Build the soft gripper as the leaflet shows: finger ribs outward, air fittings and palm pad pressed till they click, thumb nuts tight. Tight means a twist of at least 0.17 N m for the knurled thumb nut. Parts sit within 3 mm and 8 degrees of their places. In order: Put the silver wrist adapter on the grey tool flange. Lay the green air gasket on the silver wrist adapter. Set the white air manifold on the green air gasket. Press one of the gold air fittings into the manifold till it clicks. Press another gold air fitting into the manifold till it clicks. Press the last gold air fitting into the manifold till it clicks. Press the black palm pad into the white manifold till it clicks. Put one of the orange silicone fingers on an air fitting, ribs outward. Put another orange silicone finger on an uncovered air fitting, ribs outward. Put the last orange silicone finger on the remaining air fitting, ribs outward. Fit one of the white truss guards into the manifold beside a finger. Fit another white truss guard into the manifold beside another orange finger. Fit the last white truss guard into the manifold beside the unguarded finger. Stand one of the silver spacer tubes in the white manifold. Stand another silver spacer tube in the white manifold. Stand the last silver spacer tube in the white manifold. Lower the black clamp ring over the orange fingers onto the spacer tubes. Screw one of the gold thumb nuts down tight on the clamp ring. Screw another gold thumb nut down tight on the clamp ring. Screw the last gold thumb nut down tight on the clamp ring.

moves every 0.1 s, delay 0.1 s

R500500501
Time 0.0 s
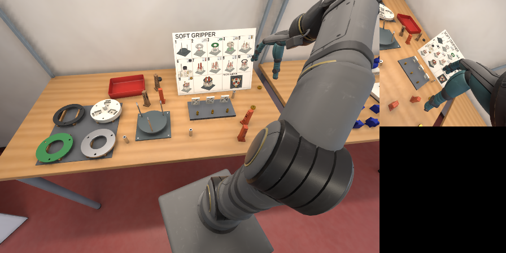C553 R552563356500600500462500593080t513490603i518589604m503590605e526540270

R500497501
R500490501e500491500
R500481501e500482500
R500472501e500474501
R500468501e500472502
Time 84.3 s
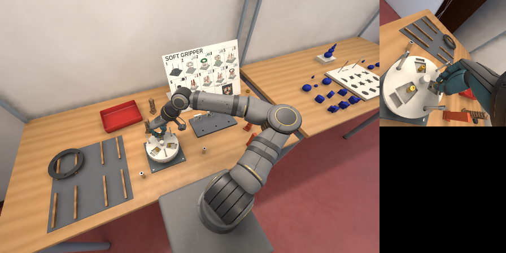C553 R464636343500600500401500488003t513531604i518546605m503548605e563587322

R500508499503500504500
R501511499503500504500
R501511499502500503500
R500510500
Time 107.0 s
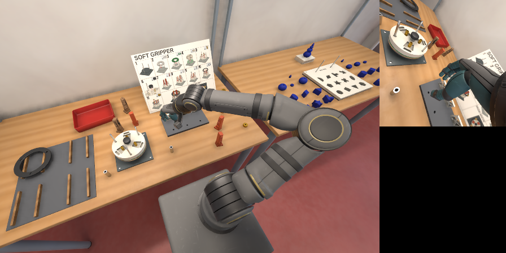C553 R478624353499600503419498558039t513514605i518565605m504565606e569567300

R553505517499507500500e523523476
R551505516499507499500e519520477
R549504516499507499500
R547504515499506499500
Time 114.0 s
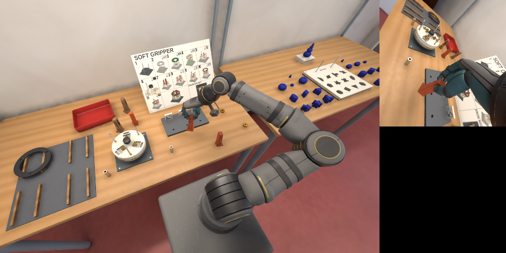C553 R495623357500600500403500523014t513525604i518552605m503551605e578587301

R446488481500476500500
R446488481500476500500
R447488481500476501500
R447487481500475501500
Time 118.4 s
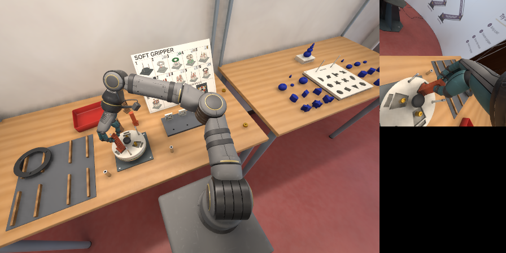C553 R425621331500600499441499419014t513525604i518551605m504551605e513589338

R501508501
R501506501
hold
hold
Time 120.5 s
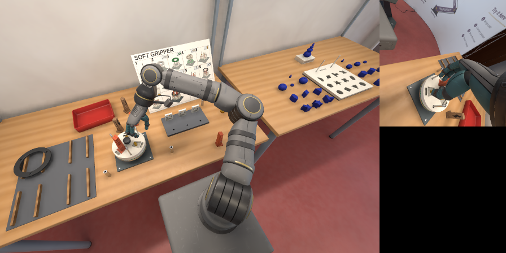C553 R453617335499600500429499430033t513516604i518562605m504562605e540589335

R562509509500510499500m499500500e556514472
R560509509499509499500
R558509508499509499500
R556509508500509499500
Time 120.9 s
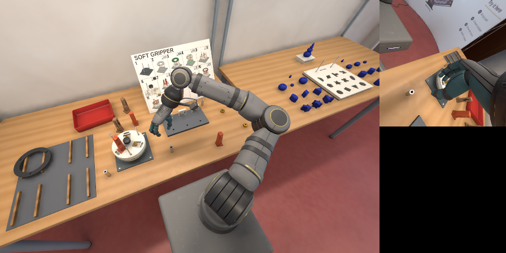C553 R473620338499600500421499438033t513516604i518562605m503562605e559593327

R554508508500509499500
R552508507500508499500
R550508507500508500500e528514466
R549508507500508500500e524513467
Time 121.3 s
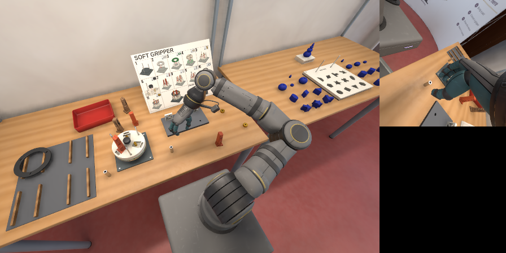C553 R491623340499600500416500446033t513516604i518562605m503562605e572596316

R547507507500508500500e521513468
R546507507500507499500e517511471
R545507507500507499500
R544507507500507499500
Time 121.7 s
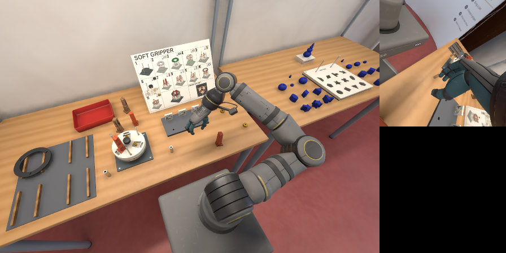C553 R506625343499600500411499454033t513516604i518562605m503562605e579601305

R542506506500507499500
R540506506500507499500
R539506506499506499500
R537506506500506499500
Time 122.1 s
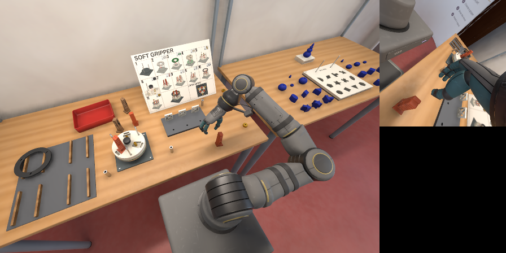C553 R519627345500600500408500461033t513516604i518562605m503562605e583603296

R533505505500505499500e505506484
R523503504
R512502502500502500500
hold
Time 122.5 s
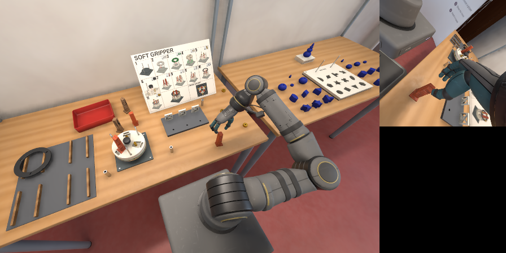C553 R529629346500600500406500466033t513516604i518562605m503562605e585605291

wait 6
R499500501
hold
hold
R499508500500499500500
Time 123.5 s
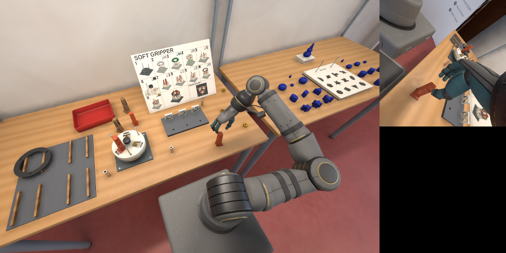C553 R530629346500600500406500466033t513516604i518562605m503562605e585605290

R499516500
R499522500
R500522501500499500500
R500519500
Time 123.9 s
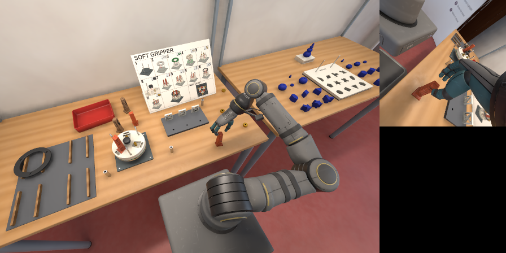C553 R530635346500600500406500465033t513516604i518562605m503562605e585607289

R500516500
hold
R499505501
hold
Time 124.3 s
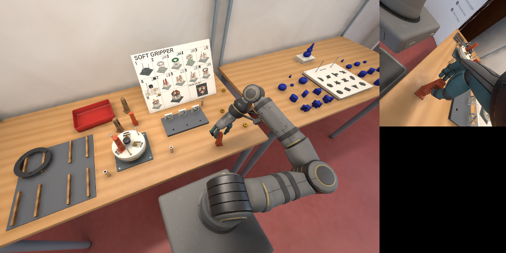C553 R530639346500600500406500465033t513516604i518562605m503562605e585609289

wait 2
Rt500503500i500498500m500497500
Rt500505500i500496500m500495500
hold
Rt500504500i500496500m500495500
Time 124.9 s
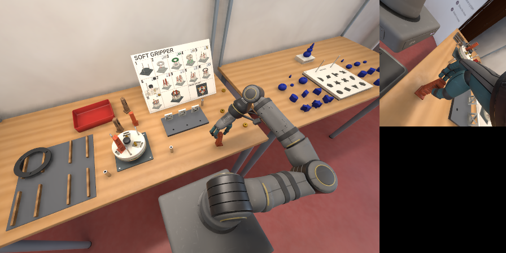C553 R530639346500600500406500465027t513520604i518559605m503559605e585609289

Rt500504500i500496500m500495500
Rt500504500i500496500m500495500
Rt500504500i500496500m500495500
R500500500t500504500i500496500m500495500
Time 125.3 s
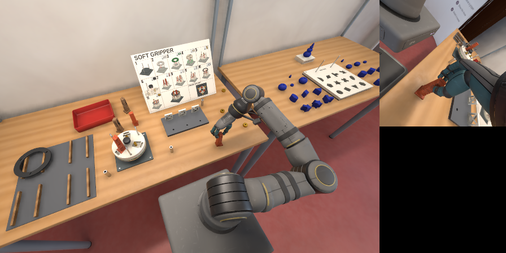C553 R530639346500600500406500465019t513523604i518555605m503554605e585609289

Rt500499500i500496500m501500500
Ri500495500
Rt500505499i499498500m500498499
Rt500512497i499497498m500496498
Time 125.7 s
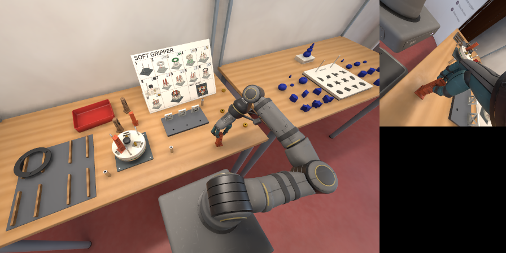C553 R530639346500600500406500465017t513523605i518552606m504552606e585609289

Rt501516495i499495497m500494498
Rt501514496i500493497
hold
Rt501511497
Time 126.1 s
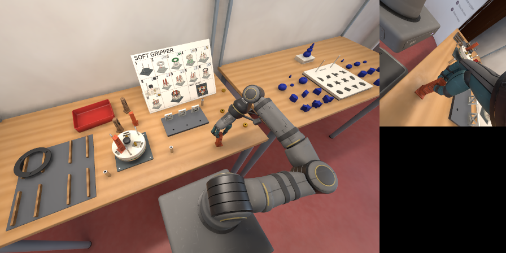C553 R530639346500600500406500465014t513526604i517553605m503552605e585609289

hold
hold
R499498501
R495488500500501499500
R489477500500502499500e499492506
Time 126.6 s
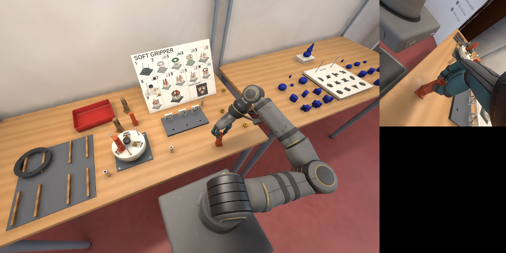C553 R530639346500600500406500465014t513525604i518552605m504552605e585609289

R473471498500504500500
R457470496499506500500
R443474495499508500500
R436477494500510500500
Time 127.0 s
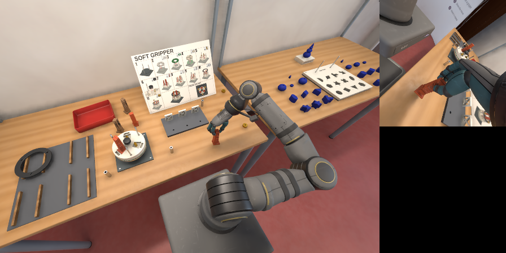C553 R523632345500600500405500468014t513525604i518552605m504551605e584607292

R432479493500510501500e489480527
R430480493500511501500
R429481493500511501500
R429481493500511501500
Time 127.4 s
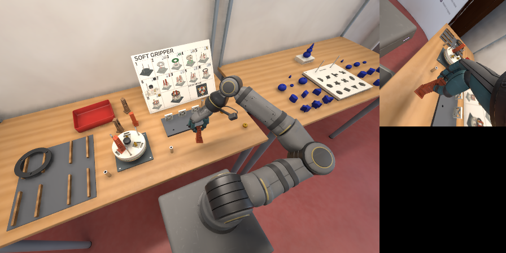C553 R502624343501600500402501479014t513525604i518552605m504551605e581598300

R429481492500511501500
R429481493500511502500e467465532
R429481493500511502500e462464531
R429481493500510502500e457463528
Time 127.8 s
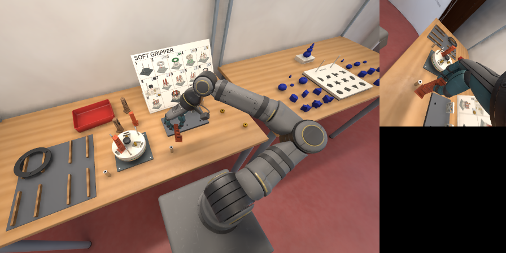C553 R480618341502600500400501491014t513525604i518552605m504551605e573586311

R430481493500510501500e452461524
R430482493501511501500e448461519
R431484493501511501500
R434489493501510501500
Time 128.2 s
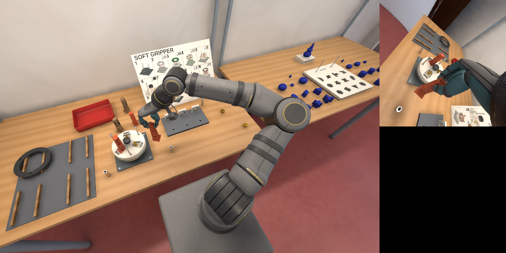C553 R458612339501600499400501502014t513525604i518552605m504551605e558574320

R447499495500508501500t500512496
R462509497500506501500
R479511499
hold
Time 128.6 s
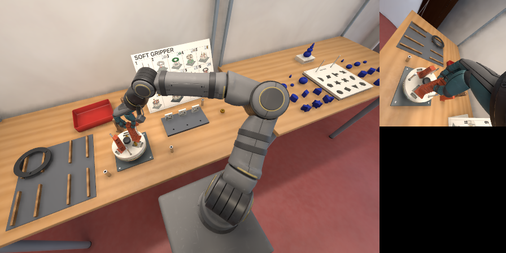C553 R439611337501600499401501512014t513525604i518552605m504551605e542565322

R497503501501501501500
hold
hold
hold
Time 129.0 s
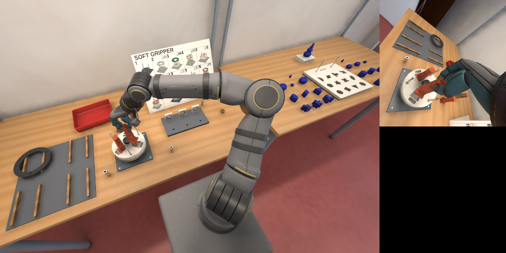C553 R437613337500600500401500514014t513525604i518552605m504551605e540564322

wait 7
R501503500500498500500
R501507500501497500500
R501511500502496500500
R501512501502496500500
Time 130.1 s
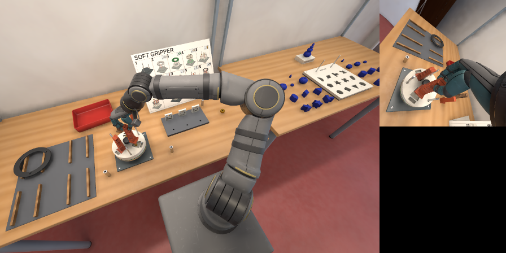C553 R437614337500600500401500512014t513525604i518552605m504551605e540564323

R500512501502496500500
R500511501501497500500
R500510500
R500509500
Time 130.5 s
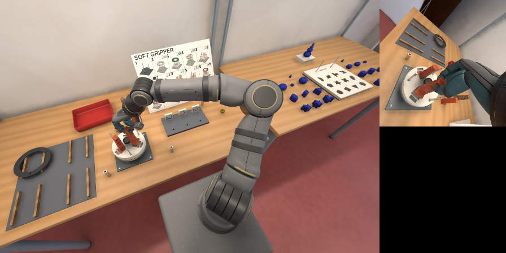C553 R437618337500600502400500508014t513525604i518552605m504551605e540566324

R501509500
R501509500
R501509500
R500508501
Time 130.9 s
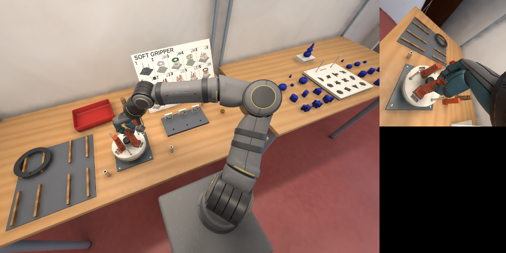C553 R437621337500600502400500508014t513525604i518552605m504551605e540566324

R500508501
R500508501
R500506500t499512497m500494497
hold
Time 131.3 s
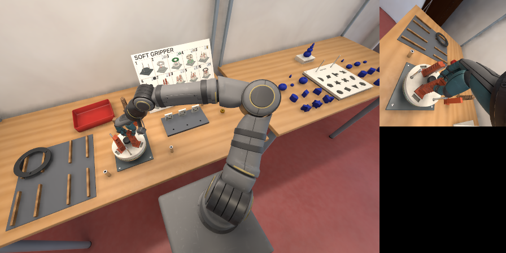C553 R437624337500600503400500508014t513525604i518552605m504551605e540566324

hold
hold
R501501501
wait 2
Rt500506498i500497499m500497499
R501500501t500499500i500499500m500499500
Ri500501500m500501500
R501498501t500499500i500502500m500502500
R501488500t500498500i500503500m500503500e501501501
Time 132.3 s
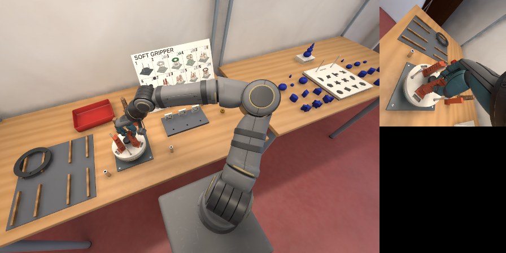C553 R437624337500600503400500508016t513523605i518552605m503552605e540566324

R500477501t500497500i500503500m500503500
R498471507500505500500t500493500i500507500m500508500
R496474514500510500500m500508500
R493485522500517500500t500496500i500505500
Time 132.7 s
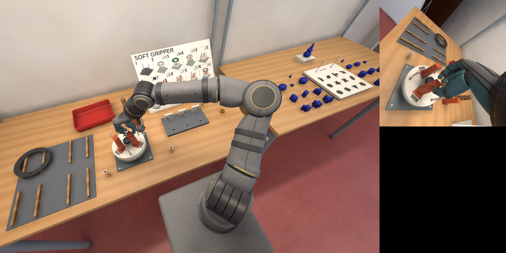C553 R437619337500600503400500508023t513520605i518556605m503556605e540566324

R491496528499521500500
R491505532499524500500
R490510533499525500500i500501500
R490512534500525501500e475487493
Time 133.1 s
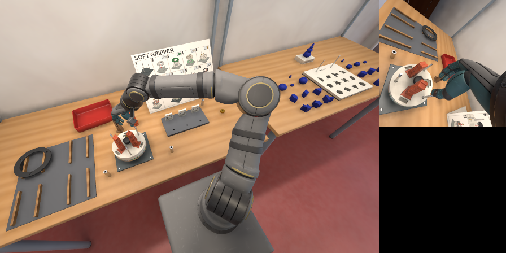C553 R434616345501600501404501529032t512517605i518561605m503562605e536561321

R490513534500525501500e473490494
R491514534501526501500e472493496
R491514534500526501500e470495497
R490513533500526501500e469498500
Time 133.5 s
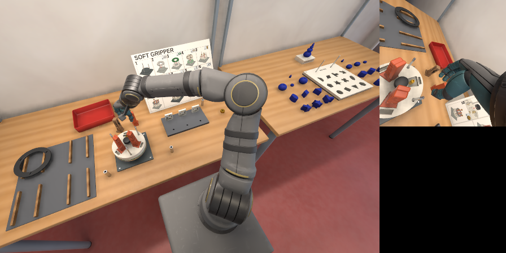C553 R431620356501600500416501554033t512516605i518562605m503562605e527557320

R490513534500525501500e469502502
R490514534500525500500e469506505
R491514533501525500500e469510507
R491513531501524500500
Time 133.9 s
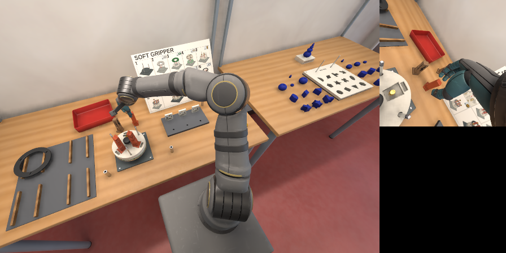C553 R428625366500600499435501576033t512516605i518562605m503562605e518558320

R492511527501521500500
R495508518500514501500
R498505510500508501500
hold
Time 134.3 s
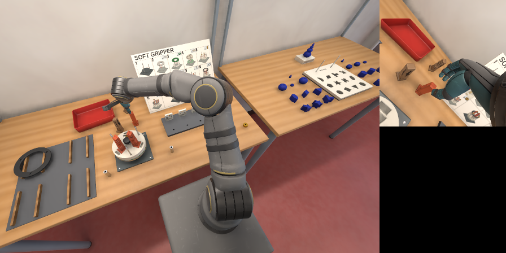C553 R425628375500600499454501589033t512516605i518562605m503562605e509562323

R501500501501501500500
hold
hold
hold
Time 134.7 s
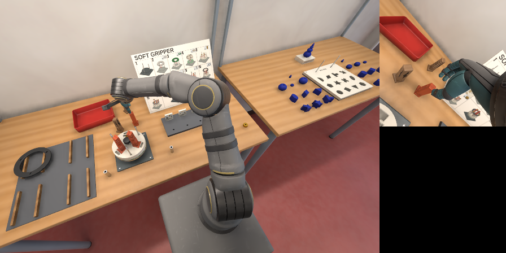C553 R425629376500600500457500590033t512516605i518562605m503562605e508562323

R501508502
R501515503
R501522502
R501523501
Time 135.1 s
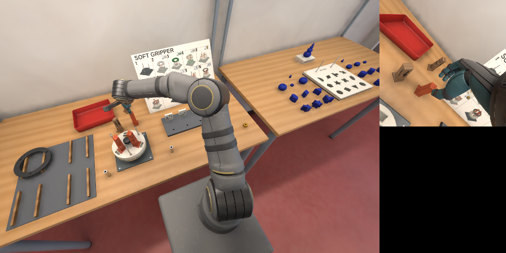C553 R425632377500600500457500590033t512516605i518562605m503562605e508563323

R501521500
R501516501
R501509501
hold
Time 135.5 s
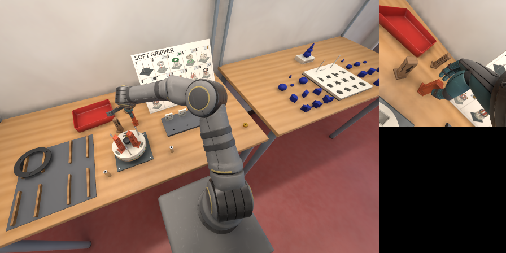C553 R425639377500600500457500590033t512516605i518562605m503562605e507565324

hold
hold
Rt500503500i500498500m500497500
Rt500506500i500496500m500495500
hold
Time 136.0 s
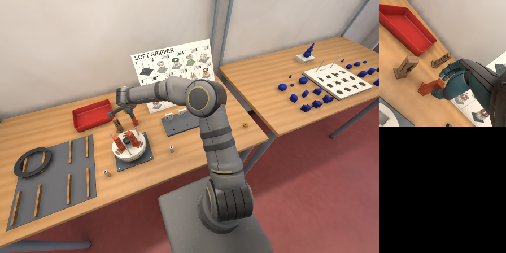C553 R425639377500600500457500590031t513518605i518561605m503561605e507565324

Rt500505500i500496500m500495500
Rt500504500i500496500m500495500
Rt500504500m500495500
Rt500504500i500496500m500495500
